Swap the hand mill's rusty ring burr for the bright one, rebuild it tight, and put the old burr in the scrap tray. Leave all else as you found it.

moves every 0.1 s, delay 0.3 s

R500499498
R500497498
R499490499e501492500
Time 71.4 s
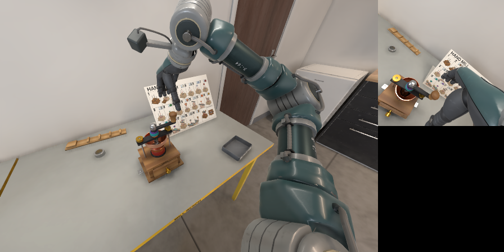C537 R487548341501600499444501583096t515488623i521606624m504606625r487607622l472604602e573539321

R499482499e501483500
R499474498e501476500
R500471498e501475499
R500472498e500477500
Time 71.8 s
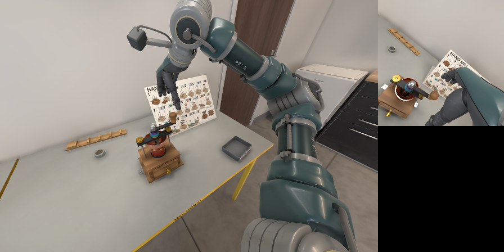C537 R487548341501600499444501583096t515488623i521606624m504606625r487607622l472604602e573541321

R500475498e501478500
R499477499e502478500
R500481499e503479499
R500488498e504486499
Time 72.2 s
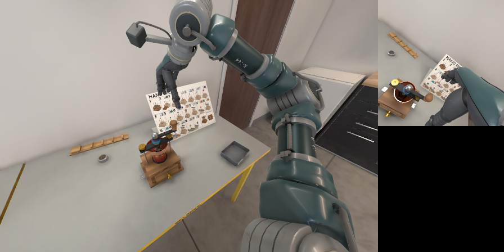C537 R487547341500600499444501583096t515488623i521606624m504606625r487607622l472604602e573540321

R500496498
hold
hold
hold
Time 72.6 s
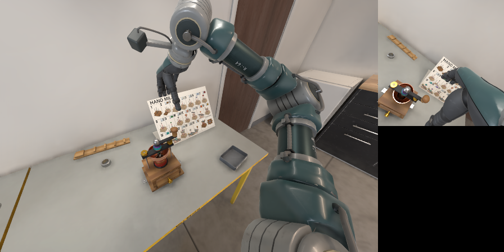C537 R487548341501600499444501583096t515488623i521606624m504606625r487607622l472604602e573540321

hold
B501497500
B502489500
B504478500
B506468501
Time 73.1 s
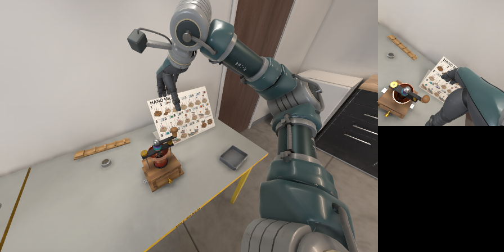C537 R487548341501600499444501583096t515488623i521606624m504606625r487607622l472604602e573540321

B507460501
B508455501
B508453501
B509454501
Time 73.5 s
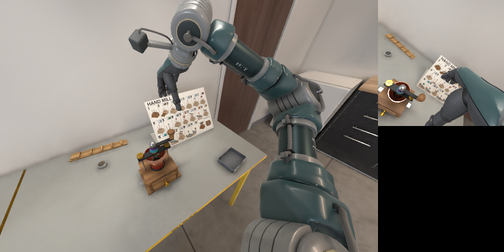C537 R488548341501600499444501583096t515488623i521606624m504606625r487607622l472604602e574540322

B508458501
B506465500
B504474500
B503485500
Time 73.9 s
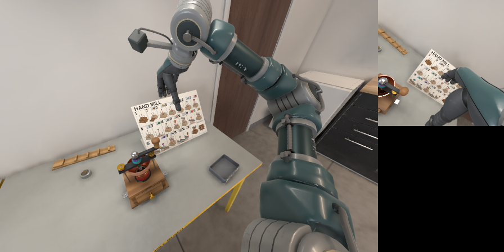C537 R487549341500600499444501583096t515488623i521606624m504606625r487607622l472604602e573540321

hold
hold
hold
hold
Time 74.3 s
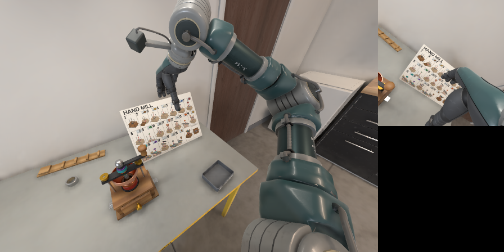C537 R487548340500600499444501583096t515488623i521606624m504606625r487607622l472604602e572539321

hold
hold
hold
hold
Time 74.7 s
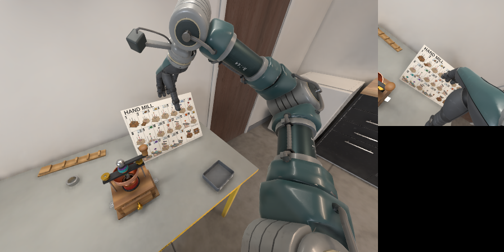C537 R487548341501600499444501583096t515488623i521606624m504606625r487607622l472604602e573539321

hold
hold
Ri501500500m501500500r500484501l500495502
Ri502500500r500456492l502471507
Ri502500500m502500500r502438465l506442491
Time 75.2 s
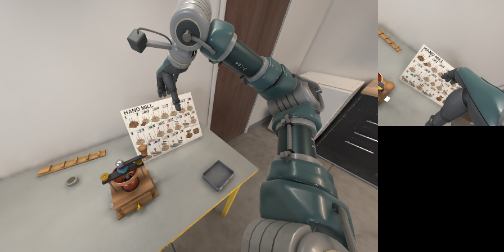C537 R487548341501600499444501583096t515488623i521606624m504606625r487607622l472604602e573539321

Rr503453448l507442463
Rr502479458l505467455
Rl501493467
Rl500500489
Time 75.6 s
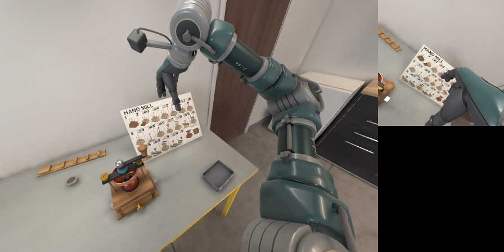C537 R487548341501600499444501583096t515488623i523605624m505606625r488561612l474572608e573539321

R499500498t500501500i501495501m500498500r500500496l500501495
R493505494500504500500t500507501i500490501m500493500
R484513488500508500500t500511501i500486501m500488500
R472521481500514500500t500514501i500488500m500488500
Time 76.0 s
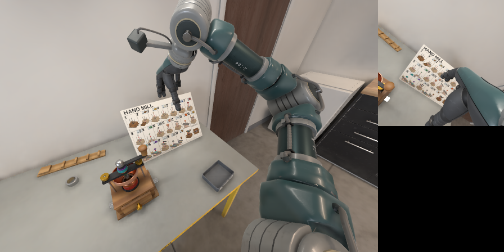C537 R487548341501600499444501583096t515488623i523606624m506606625r490540570l478539562e573539321

R465526477500517500500t500513500i500489500m500488500
R462529475501519500500t500512500i500489500m500488500
R462530474501520500500t500513500i500489500m500488500e456482507
R462530474500520500500t500513500i500489500m500488500e454471500
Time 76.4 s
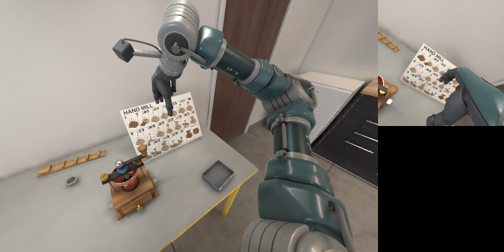C537 R481553337500600499453501588079t515499624i523591626m506595625r490540567l478539560e568538323

R462528473500520500500t500511500i500495500m500488500e452463494
R462529474500520501500t500503500i500495500m500495500e447465490
R462529475501520501500t500502500m500496500e443470487
R465528477500518501500t500501500r500500499e443478485
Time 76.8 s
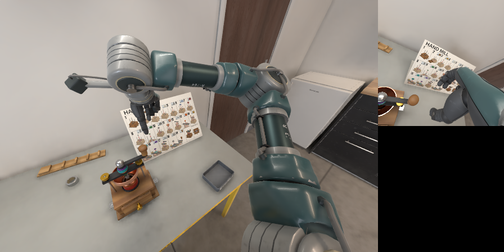C537 R468564329500600500476500597053t515512624i523579626m506582625r490540567l478539560e550531326

R468525478500517500500t501517496i499491498m500490497r500500498l501500498e447489487
R475519483500513500500t500502500i500499500m500499500r500500499l501500500e458494488
R482514487500509500500i500502500e469493487
R490506493500505501500e484492490
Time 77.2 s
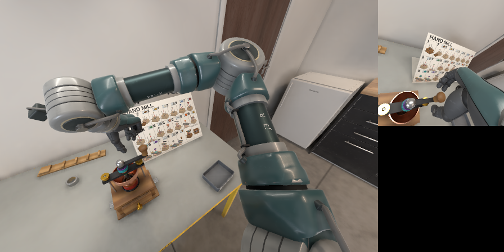C537 R452577318500600500506500600038t515519624i523573626m506573625r490540567l478539560e527518322

R496502496
hold
R500500499500500500500
hold
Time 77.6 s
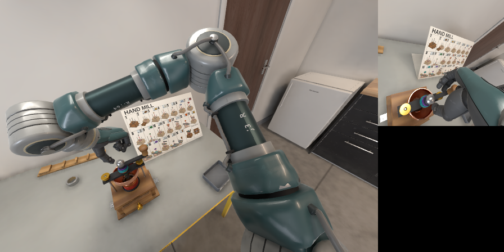C537 R444584313500600500520500598034t515522624i523572625m506572625r490540566l479539559e514515317

R500503498
R501512497
R501521497
R500525498
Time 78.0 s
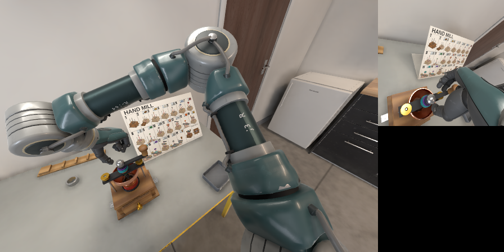C537 R443584313500600500521500598035t515522624i523573625m506572625r490540566l479539559e513515317

R500520499
R500511499
hold
hold
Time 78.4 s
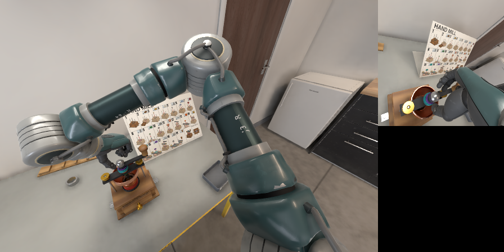C537 R444590313500600500521500598035t515522624i523573625m506572625r490540566l479539559e512518318

R500499498
hold
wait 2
R499499497
hold
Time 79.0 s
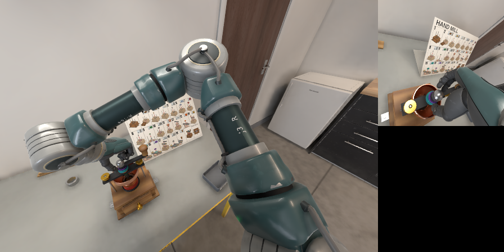C537 R444594313500600500521500598035t515522624i523573625m506572625r490540566l479539559e511520319

hold
R500499499
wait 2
R500500499
hold
R500500500
hold
R500500499
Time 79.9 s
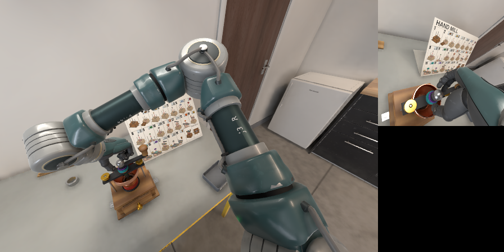C537 R444593312500600500521500598035t515522624i523573625m506572625r490540566l479539559e511519319

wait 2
Rt500505500i500496500m500495500
Rt500510500i500491500m500490500
Rt500512500i500489500m500488500
Rt500504499i500499500m500498499
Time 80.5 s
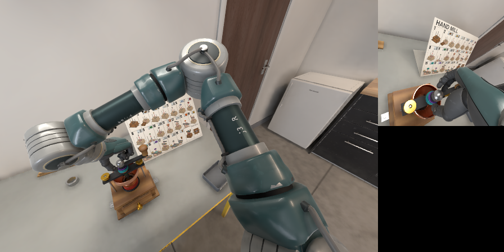C537 R444594313500600500521500598035t515522624i523573625m506572625r490540566l479539559e511520319

Rt502520493i499491497m500492496r500501498l500500499
Rt505539480i497481492m499482490r500500497l500500497
Rt509551466i496472487m499474485
Rt509549468r500500497l501500497
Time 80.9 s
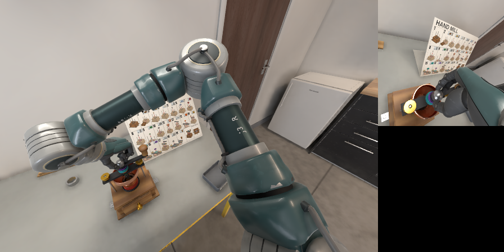C537 R444594313500600500521500598020t515530624i523566626m506564625r490540566l479539559e511519319

R499499499500496500500t510549468i495471487m500475486r500500497
R497498501500487501500i491470486m500486492l501501498
R497499502500474500500t512544472i491468486m500491497r500500497l500500498
R496499503500460500500t510540477i493471489m500494498l500500498
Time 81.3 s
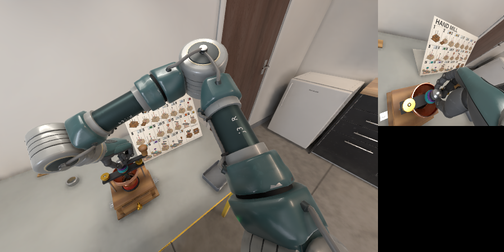C537 R444594312500600500520500598004t511537622i529564625m505548618r490540562l479540556e510520319

R495499502500450500500t508535482i494474491m500498500r500501497l500500498e546507513
R496500502500446500500t506528488i497477493m500503502l500501498e553512514
R496500502501445501500t503522492i498480494m501508505r500501498l500501498e554517513
R495500501500444500500t500514496i500484496m501512507r500501498l500501498
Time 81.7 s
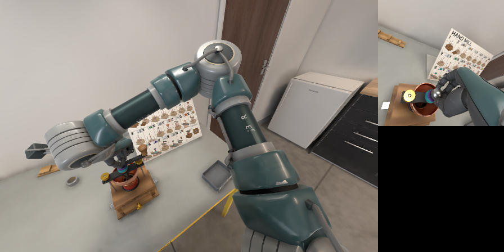C537 R444594313501600500489501599004t515536623i524567626m505543617r490540559l479540554e518520322

R495500500501452500500t500508498i498488497m501514508
R495500498500471501500t499506498i499490497m501515507r500501499l500501499
Rt497506499i499491498m501514507r499502500
Rt496506498i499493498r499501501l501500501
